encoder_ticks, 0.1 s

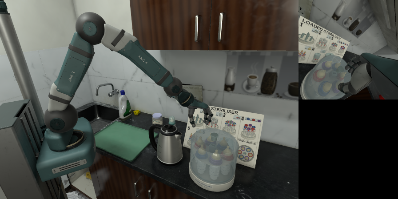R joints 12 23 114 1 -4, 620 -105 337, 8 -6 -99, 98 -15 9, 45, tips 16 17 124, 24 77 126, 6 77 126. Torso joints 805. Base. Camera 164 -662 752, 33 86 -38, 92 -38 -7
2183,2311,3340,2061,2005,45,16,17,124,24,77,126,6,77,126,805,0,0,2048

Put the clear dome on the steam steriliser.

2184,2210,3452,2055,2004,45,16,16,124,24,77,126,6,77,126,805,0,0,2048
